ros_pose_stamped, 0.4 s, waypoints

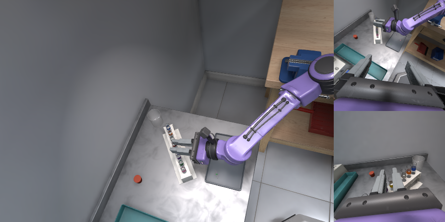R 668 -185 122, 97 10 -23, 10 -99 0, 20. L 435 71 261, 30 -68 -67, -92 -38 -2, 94. Camera 440 69 884, 34 -42 -84, -92 -34 -20
right_pose: {position: {x: 0.6681, y: -0.1852, z: 0.1219}, orientation: {x: -0.784, y: -0.038, z: -0.619, w: 0.032}}
right_gripper: {position: 0.0200}
left_pose: {position: {x: 0.4351, y: 0.0714, z: 0.2611}, orientation: {x: 0.758, y: -0.513, z: 0.342, w: 0.216}}
left_gripper: {position: 0.0940}

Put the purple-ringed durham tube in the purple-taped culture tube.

right_pose: {position: {x: 0.6546, y: -0.1970, z: 0.1384}, orientation: {x: -0.824, y: -0.030, z: -0.564, w: 0.036}}
left_pose: {position: {x: 0.4350, y: 0.0714, z: 0.2613}, orientation: {x: 0.758, y: -0.513, z: 0.342, w: 0.216}}
